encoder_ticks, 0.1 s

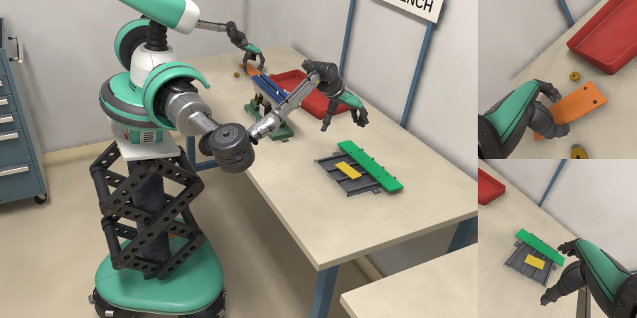R joints 86 87 -57 110 82 -75 23, 494 -401 1070, 1 0 -100, 100 0 1, 96, tips 15 -12 123, 21 106 124, 4 106 125, -13 107 122, -28 104 102. L joints 100 70 -104 82 82 -42 17, 605 434 879, 0 0 -100, -100 0 0, 57, tips 15 -9 124, 24 -81 126, 6 -81 125, -10 -43 56, -22 -42 50. Torso joints 228. Base. Camera -258 -1314 1750, 34 74 -58, 92 -40 2
3026,3039,1394,3294,2981,1199,2306,96,15,-12,123,21,106,124,4,106,125,-13,107,122,-28,104,102,3186,2841,863,2977,2981,1576,2247,57,15,-9,124,24,-81,126,6,-81,125,-10,-43,56,-22,-42,50,228,0,0,2048

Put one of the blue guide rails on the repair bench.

3026,3039,1394,3294,2981,1200,2306,96,15,-12,123,21,106,124,4,106,125,-13,107,122,-28,104,102,3212,2851,883,2998,2979,1530,2249,66,15,-6,124,24,-87,125,6,-86,125,-10,-42,59,-22,-41,53,228,0,0,2048
